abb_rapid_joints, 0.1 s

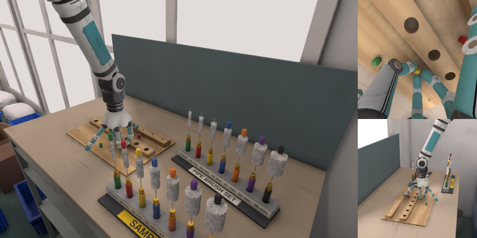R joints -28 52 103 0 25 106, 511 241 31, 0 0 -100, 22 -97 0, 16, tips 0 -15 147, 111 -36 130, 9 13 147, -9 13 147, -113 -37 129. Torso joints 841. Base. Camera 288 -454 517, 52 71 -47, 81 -58 2
MoveAbsJ [-28.1,52.1,102.8,-0.3,25.1,105.5], vmax, fine, tool0;
g_MoveTo 15.6;
Set_thumb [0.0,-15.2,147.1];
Set_index [111.4,-36.4,130.4];
Set_middle [9.4,13.1,146.7];
Set_ring [-9.5,12.9,147.1];
Set_little [-112.7,-36.9,129.0];
Set_torso [840.7];
Set_base [0.0,0.0,0.0];

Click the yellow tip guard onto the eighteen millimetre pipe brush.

MoveAbsJ [-28.1,52.5,102.8,-0.3,24.7,105.6], vmax, fine, tool0;
g_MoveTo 0.0;
Set_thumb [0.0,-10.4,147.0];
Set_index [113.2,-37.1,129.4];
Set_middle [6.5,9.2,146.7];
Set_ring [-6.5,9.3,147.0];
Set_little [-112.6,-37.0,129.0];
